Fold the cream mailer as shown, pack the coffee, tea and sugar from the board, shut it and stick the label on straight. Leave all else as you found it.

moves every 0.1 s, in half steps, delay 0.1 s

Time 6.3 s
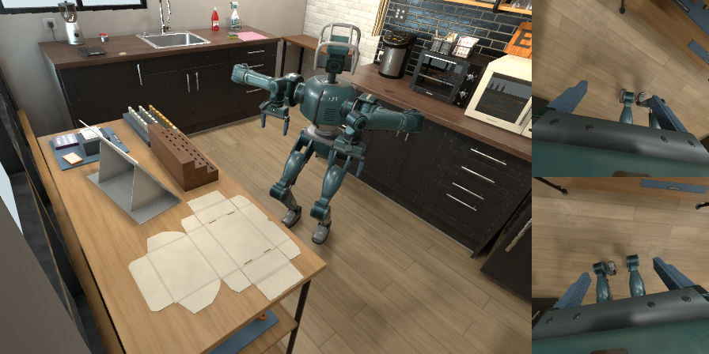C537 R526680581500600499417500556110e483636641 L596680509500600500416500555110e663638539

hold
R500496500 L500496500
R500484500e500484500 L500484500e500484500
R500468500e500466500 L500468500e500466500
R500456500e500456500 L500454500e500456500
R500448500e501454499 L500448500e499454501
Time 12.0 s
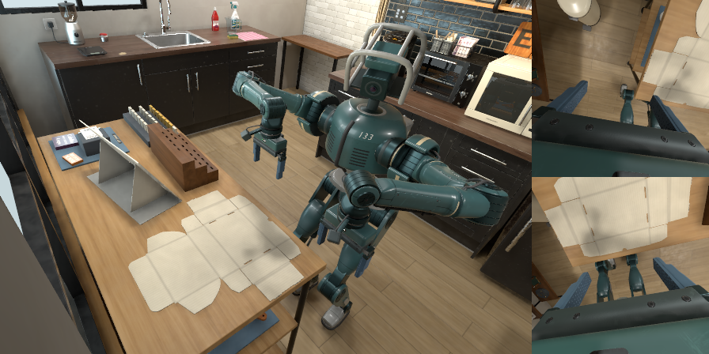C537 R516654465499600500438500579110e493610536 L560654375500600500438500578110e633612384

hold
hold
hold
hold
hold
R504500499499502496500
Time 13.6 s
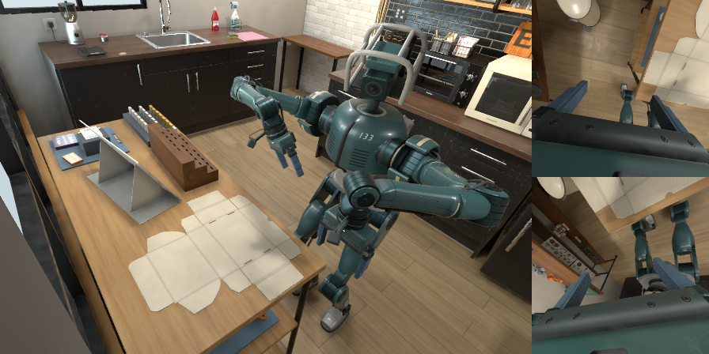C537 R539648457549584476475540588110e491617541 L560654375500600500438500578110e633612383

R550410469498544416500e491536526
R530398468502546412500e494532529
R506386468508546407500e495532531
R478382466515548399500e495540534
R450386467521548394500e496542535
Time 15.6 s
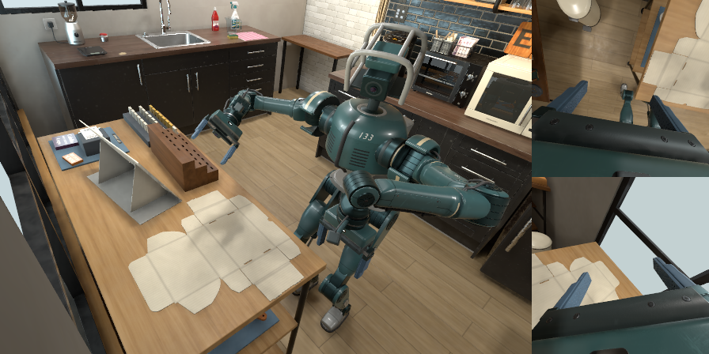C537 R468637460461536415423436508110e494642577 L560654375500600500438500578110e633612383

R514580570528526444500
R521568566526522451500
R526556562525520456500
R528544556522516462500
R527534548520514469500e504504504
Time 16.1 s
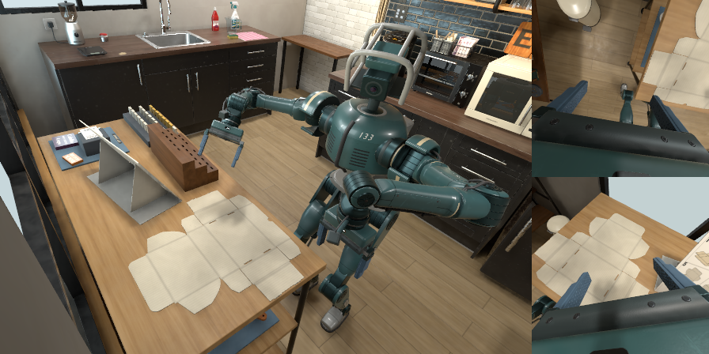C537 R472658479473573437404480519110e497642583 L560654375500600500438500578110e633612383

R525528540517512474500
R519522531514508480500
R513512523509506486500
R508506515506504492500
hold
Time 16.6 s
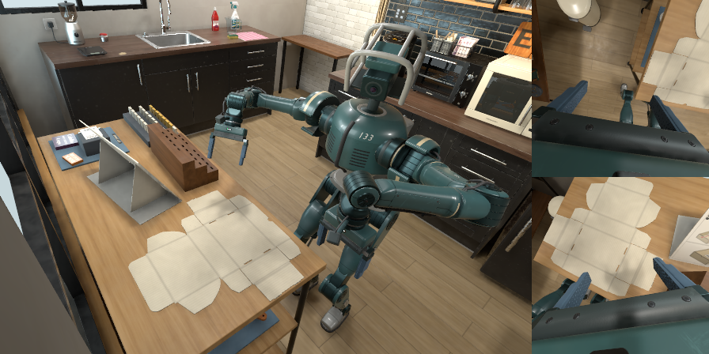C537 R478665489485586451404499527110e499643586 L560654375500600500438500578110e633612383

hold
hold
L499500501
L495502507503498503500
L488506516507494505500
L479510527512490508500
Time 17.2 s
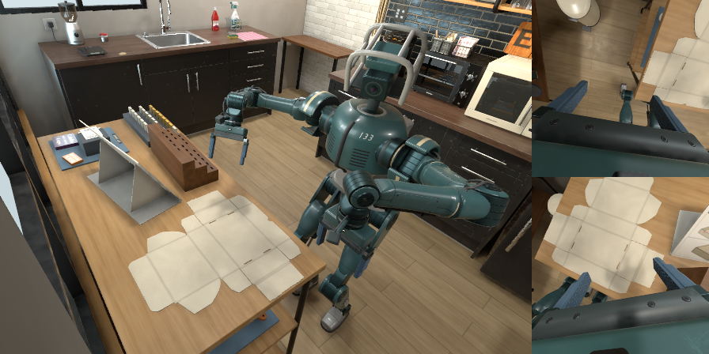C537 R479665489486587452404500528110e499643586 L559654375499600500437499578110e633612383

L468512539519486512500e497502500
L460512551525480516500e497500500
L452508564532474517500e496506498
L446506575540468518500e493508498
L441500584549462516500e493508498
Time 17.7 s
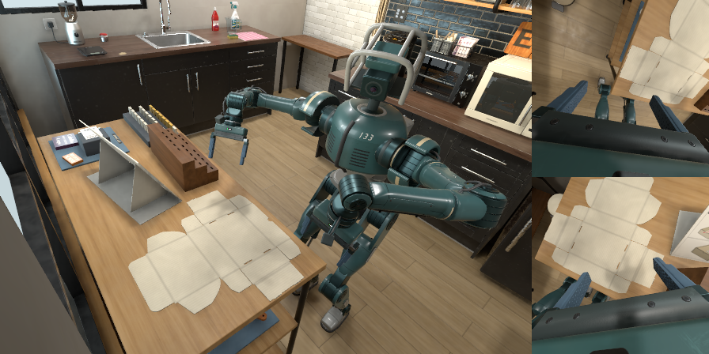C537 R479665489486587452404500528110e499643586 L550657388485597519427477564110e632613383

L436490591557454513500e489512496
L433480594566448508500e492512497
L431470591574442502500e490512498
L430460581581438495500e492516497
L426454568590434487500e492516497
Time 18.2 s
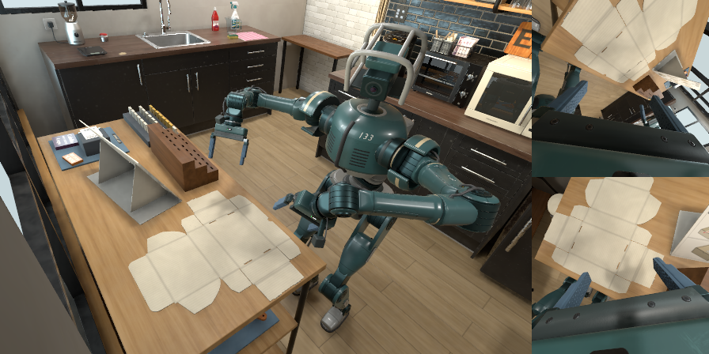C537 R479665489486587452404500528110e499643586 L532653412460573555414449505110e629616382

L426450549596430479500e492516497
L428454527601428469500e492516497
L429460504609428463500e492518497
L430474482613426456500e490516498
L437490459615426452500e495520497
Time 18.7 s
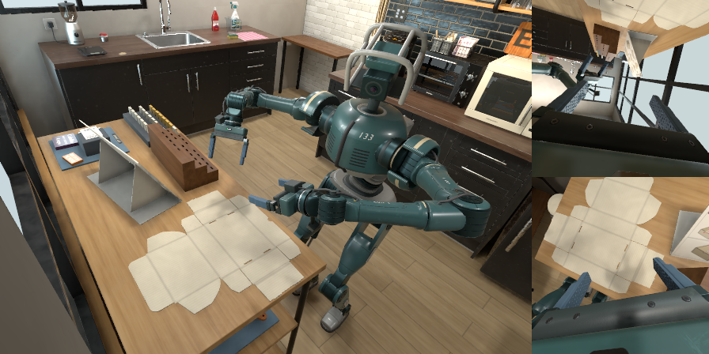C537 R479665489486587452404500528110e499643586 L512641423429528564435506425110e626620381

L450506440615428452500e497516497
L463520428616428450500
L476538422614428450500
L491554423612428452500
L507568430606430454500
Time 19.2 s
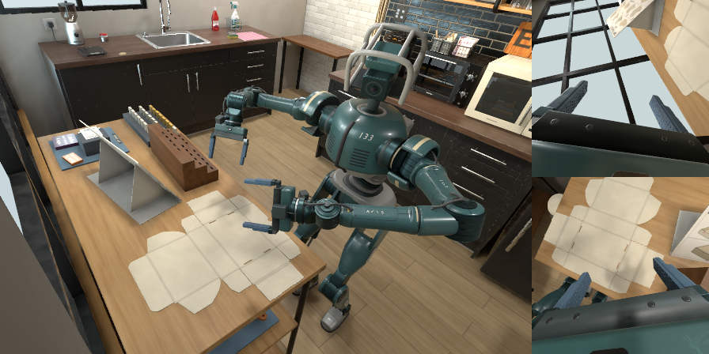C537 R479665489486587452404500528110e499643586 L499643407405516525507594467110e625623381

L521580442599432455500e500502500
L534586457592434456500
R500500500 L544584472582436457500
L553586485575440458500
L558578496566444460500e500500500
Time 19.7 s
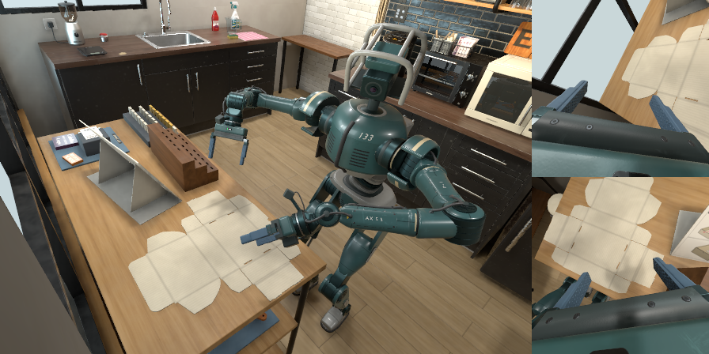C537 R479665489486587452404500528110e499643586 L506665393413549494533567567110e626625380

L558568505556448464500e500498500
L556558512547454466500e500498500
L553550515539462468500
L546538516531468472500
L537528515524476479500
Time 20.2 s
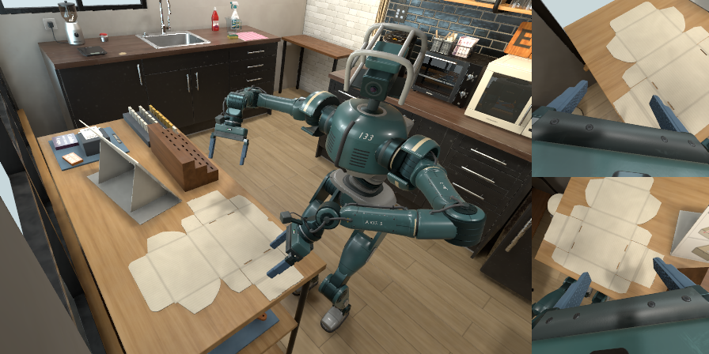C537 R479665489486587452404500528110e499643586 L521683394439579493507514599110e626625380

L528518510515482484500
L518512505509490489500
L507506505504496496500
hold
hold
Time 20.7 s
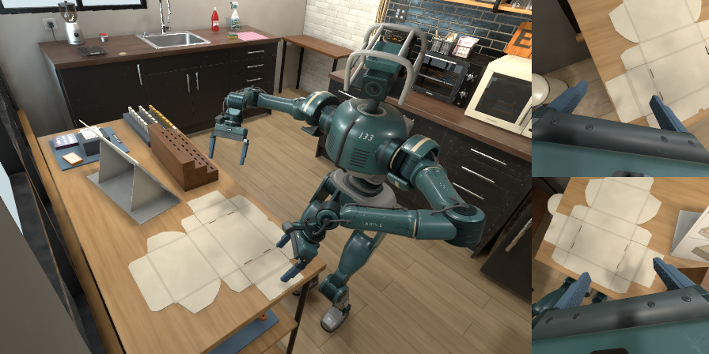C537 R479665489486587452404500528110e499643586 L527688397450587497493500600110e626626380

R485526474500500500460 L471508528500500500460
R471554449500500500460 L441518557500500500460
R467572441500498500460 L428526569499500499460e406500524
R471570446500498500460 L432524568497500500460e409502530
R475574450500500500460 L435526568499500501460e414510533
